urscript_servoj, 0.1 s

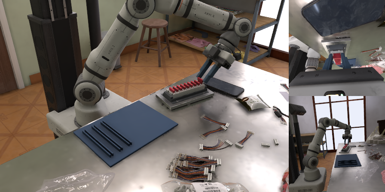R joints -45 26 83 -19 106 151, 425 265 811, -19 -61 -77, 96 -28 -1, 27. Torso joints 158. Camera 871 -530 1271, -58 62 -52, 72 69 1
servoj([-0.7788, 0.4564, 1.4551, -0.3230, 1.8493, 2.6384])
rq_move(193)
set_torso([0.158])

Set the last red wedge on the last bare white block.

servoj([-0.7778, 0.4570, 1.4658, -0.3225, 1.8383, 2.6412])
rq_move(158)
